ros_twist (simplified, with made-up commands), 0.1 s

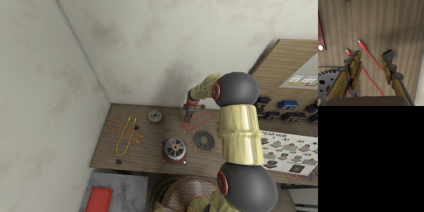R 577 186 101, -2 0 -100, 96 29 -2, 43. Base. Camera 46 219 973, 53 20 -82, 35 -94 0

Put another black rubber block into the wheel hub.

twist: {linear: {x: 0.140, y: -0.008, z: -0.091}, angular: {x: 0.02, y: -0.01, z: 0.28}}
gripper: {position: 0.043}
cmd_vel: {linear: {x: 0.000, y: 0.000}, angular: {z: 0.00}}
